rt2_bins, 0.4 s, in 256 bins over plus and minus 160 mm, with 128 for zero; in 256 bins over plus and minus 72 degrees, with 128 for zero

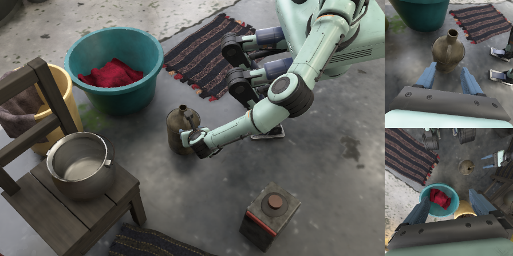R 372 -36 714, 0 0 -100, 0 100 0, 94. L 354 259 260, 13 -73 -67, -98 -19 2, 59. Camera 391 966 1218, -4 -60 -80, -100 5 1

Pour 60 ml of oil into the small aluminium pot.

0 128 128 128 128 128 128 0 133 114 117 127 128 127 94
